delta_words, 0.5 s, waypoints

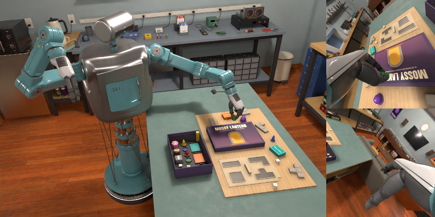R -376 483 871, 0 100 0, 44 0 -90, 96, tips 15 -12 123, 21 106 124, 4 106 125. L 341 851 1158, -1 100 10, -59 -8 80, 2, tips 15 -34 124, 17 -57 125, 6 -45 64. Base. Camera 958, -3 56 83, 100 6 0

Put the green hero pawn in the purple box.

R right 0 L left 155 near 129 tipaway 7 ccw 1 tipleft 1 close 2t501486495i502515494m500500500 B500500500
